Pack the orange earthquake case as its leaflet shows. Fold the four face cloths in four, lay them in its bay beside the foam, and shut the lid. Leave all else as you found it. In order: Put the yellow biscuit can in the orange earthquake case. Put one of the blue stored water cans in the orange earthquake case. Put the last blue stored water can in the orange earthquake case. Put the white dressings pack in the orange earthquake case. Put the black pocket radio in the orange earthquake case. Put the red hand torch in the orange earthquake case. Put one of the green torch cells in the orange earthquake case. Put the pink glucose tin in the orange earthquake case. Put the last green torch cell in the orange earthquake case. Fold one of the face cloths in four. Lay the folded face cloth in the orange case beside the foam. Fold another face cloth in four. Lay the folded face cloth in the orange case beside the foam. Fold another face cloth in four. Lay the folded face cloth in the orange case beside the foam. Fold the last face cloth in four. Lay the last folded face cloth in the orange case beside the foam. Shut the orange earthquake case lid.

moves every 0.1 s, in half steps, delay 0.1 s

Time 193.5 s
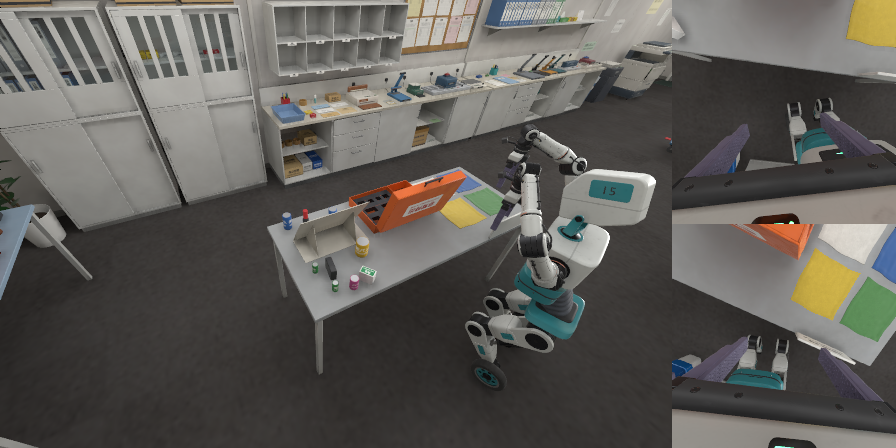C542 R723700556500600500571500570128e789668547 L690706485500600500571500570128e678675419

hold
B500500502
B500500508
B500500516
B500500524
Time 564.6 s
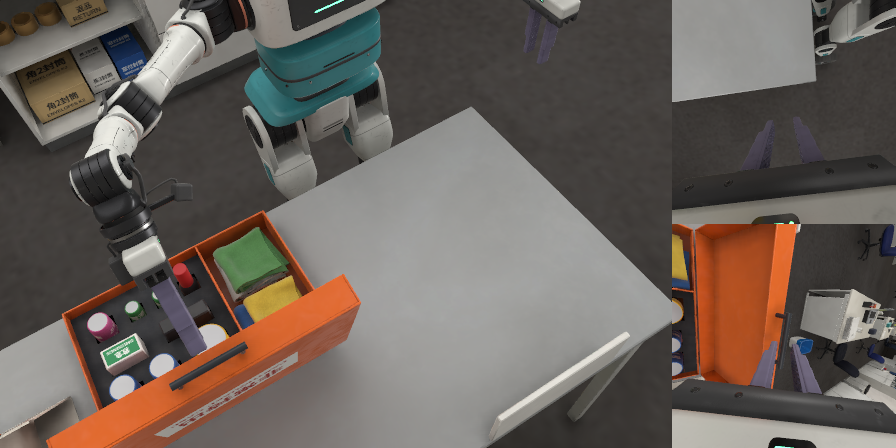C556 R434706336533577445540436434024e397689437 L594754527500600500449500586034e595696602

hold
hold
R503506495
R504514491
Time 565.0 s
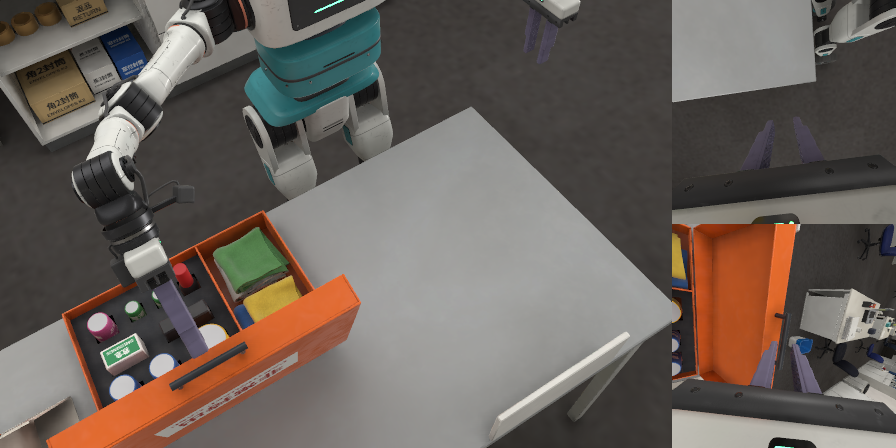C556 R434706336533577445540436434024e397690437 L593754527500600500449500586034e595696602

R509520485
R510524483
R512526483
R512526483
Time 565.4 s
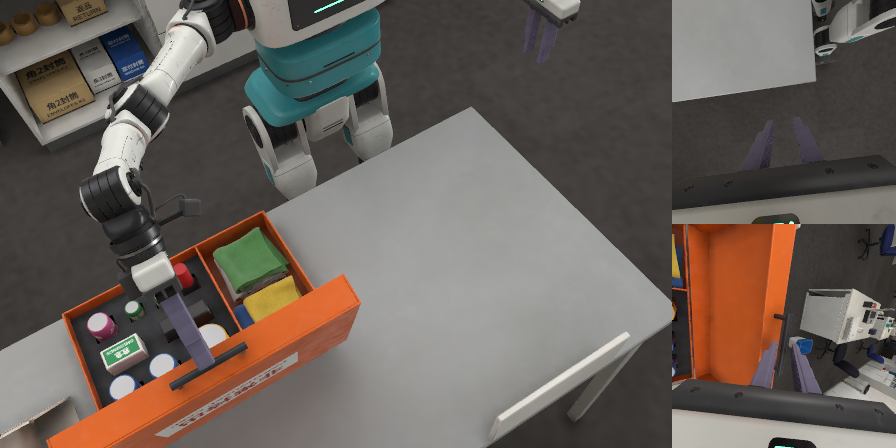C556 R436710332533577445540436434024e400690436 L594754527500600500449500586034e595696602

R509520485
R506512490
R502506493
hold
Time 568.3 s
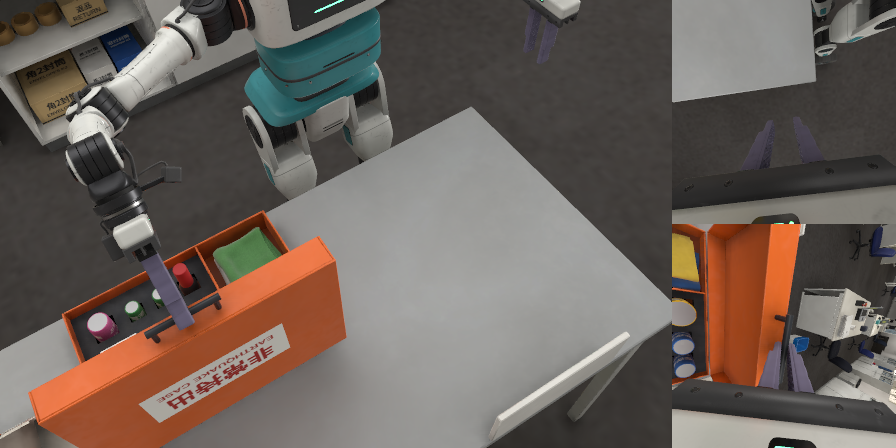C556 R426709350535572440537431438011e374699448 L593754527500600500449500586034e595696602

R447508585498498499500
R449514583498500499500
R448522581498500499500
R448528581498500499500e438480608
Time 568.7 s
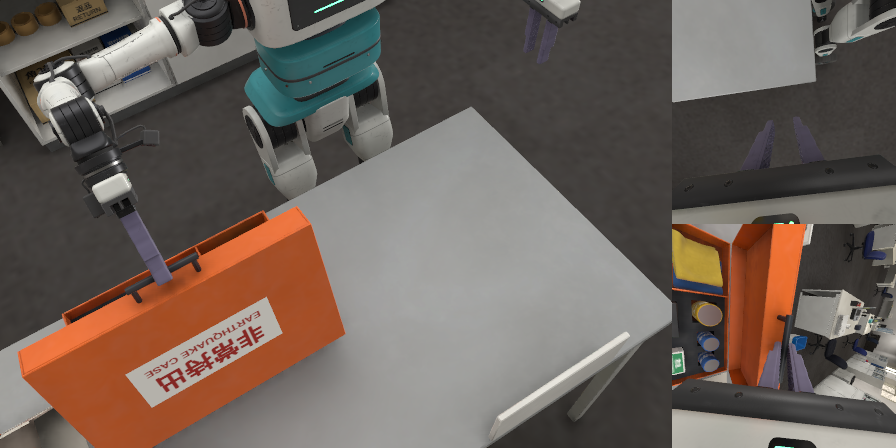C556 R415710368537569438535428440012e355698467 L593754527500600500449500586034e595696602

R450534579498500499500
R451538576496500499500
R452544574498500499500
R455548569498500499500
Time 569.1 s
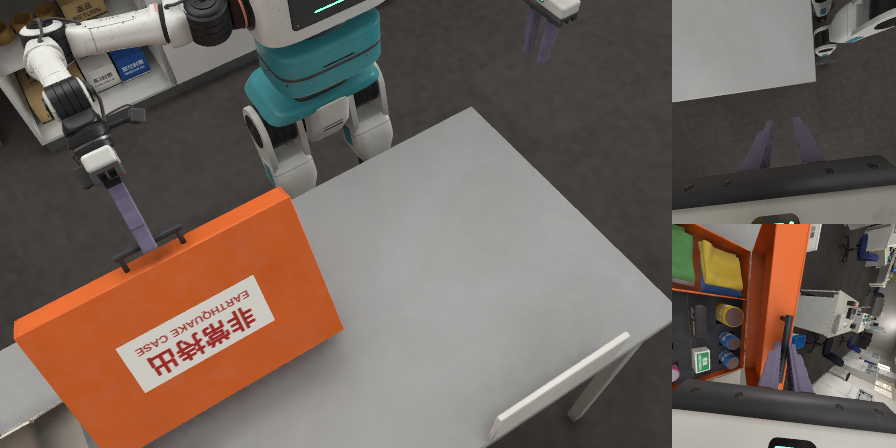C556 R405716386538566435534425443012e344693493 L593754527500600500449500586034e595696602

R458548564496500499500
R463548557498500499500e497516585
R470542545498500499500
R482526525
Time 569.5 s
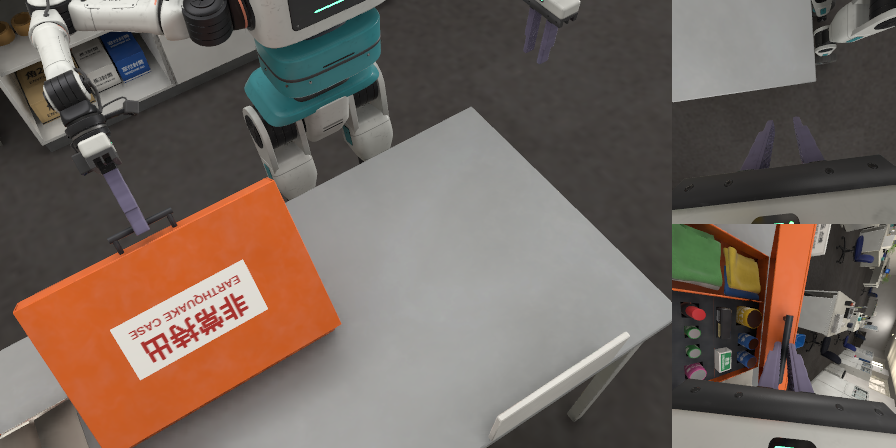C556 R396726401540563433532422446012e342694515 L593754527500600500449500586034e595696602

hold
hold
hold
R493510506
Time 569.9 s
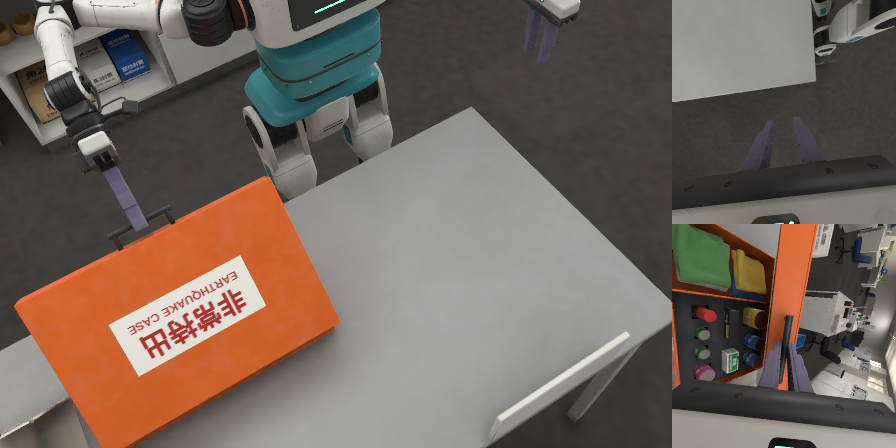C556 R394730404540562433532422446012e342696520 L594754527500600500449500586034e595697602

R486522518
R477538533498500500500
R471550540
R468562545498500500500e513532561 Le500500502
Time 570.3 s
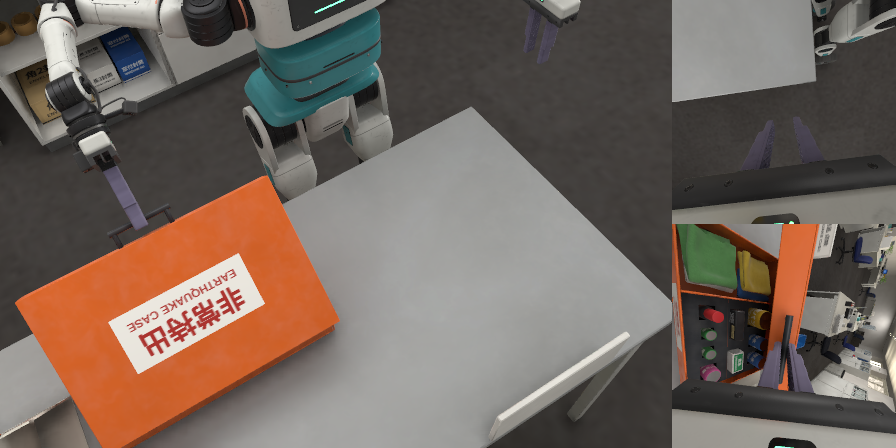C556 R392734408540562432531421447012e343697526 L594754527500600500449500586034e595697602

R468570545498500500500e517540562
R469574543498500500500e518526557
R475574539498498500500e513460536 Le500500500
R478574534500500500500e505420511
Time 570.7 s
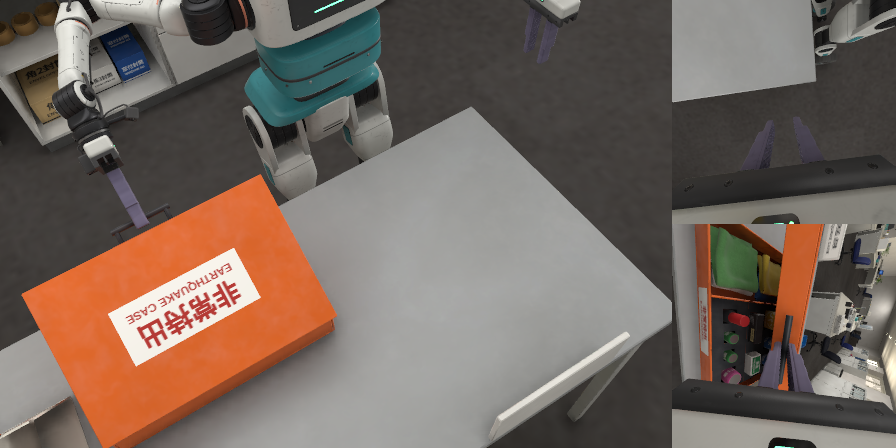C556 R386748418541560431530420448012e347704539 L593754527500600500449500586034e595696602

R477576533e502444501
R480576528498502500500e502488500
R481572523e500512500
R486566518e498522500
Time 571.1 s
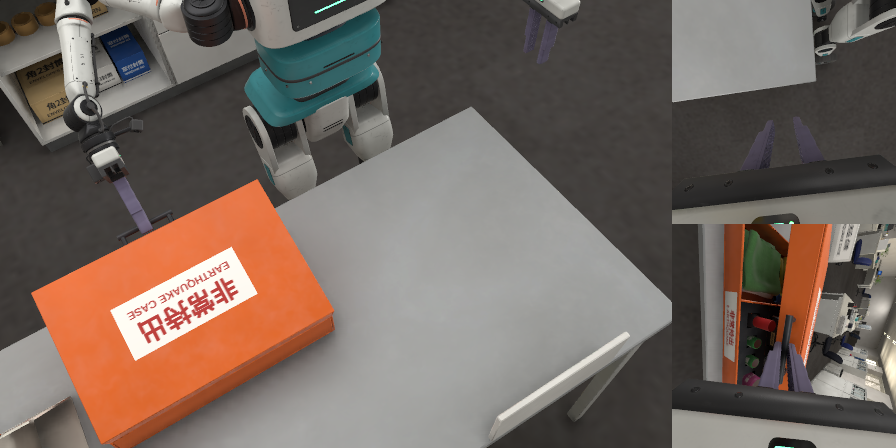C556 R381765426541559430530419449011e348695541 L594754527500600500449500586034e595697602

R487562516500500500500e498528500
R491556513e500532500 Le502504500
R492550508e500528500
R493542506500500502500e500522498
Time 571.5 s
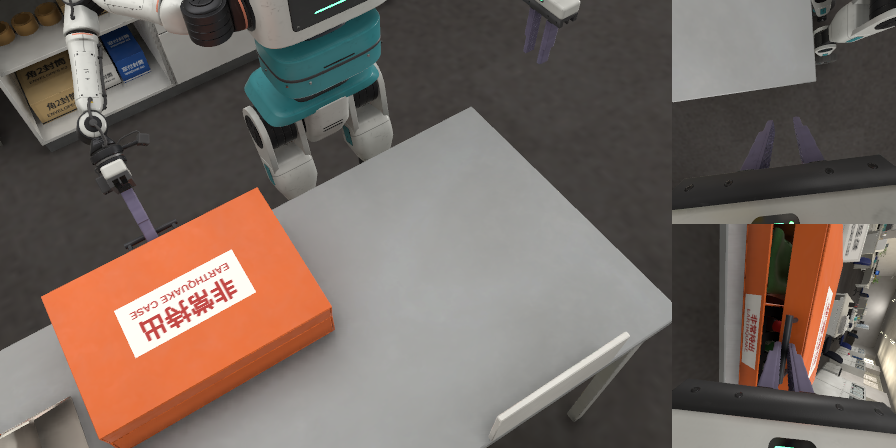C556 R379779429542557430529418450012e348703542 L593754527500600500449500586034e595697602

R493536506e501522496
R495528503e501518496
R496520501500500500500e499508494
R496514501e499506496
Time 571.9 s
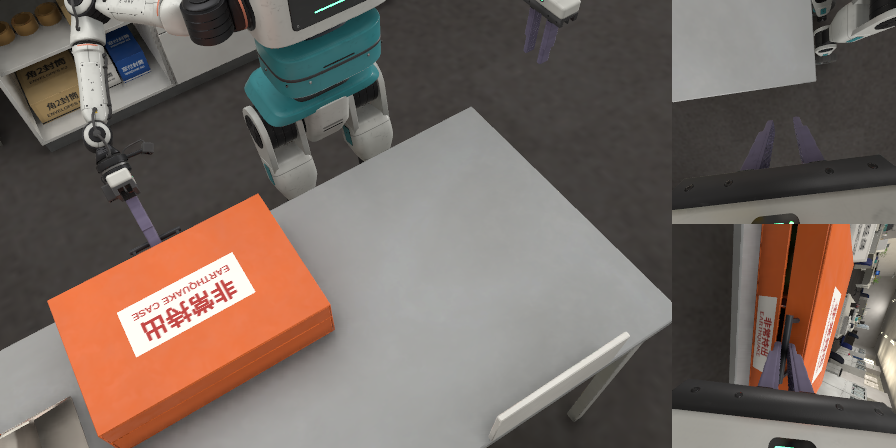C556 R379787430542557430529418450012e348709542 L594754527500600500449500586034e595697602

R496510501
hold
hold
hold
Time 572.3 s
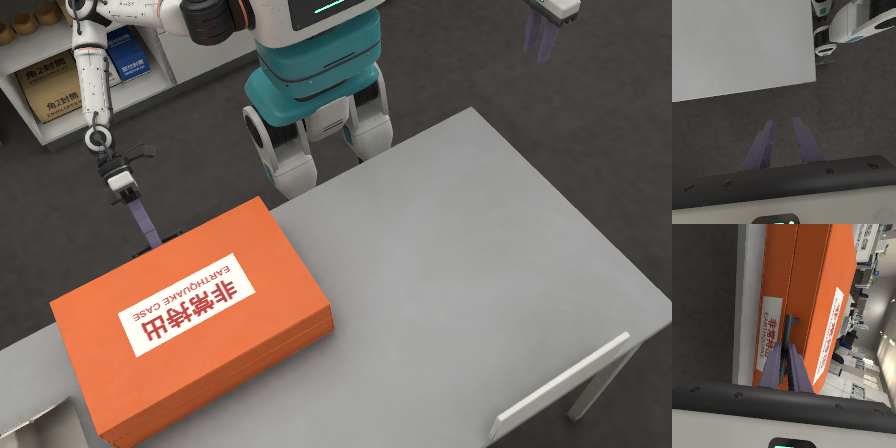C556 R378790431542557430529418451012e348710541 L594754527500600500449500586034e595697602

R498500499500500502514
hold
hold
R496500501e497490497
R497498503
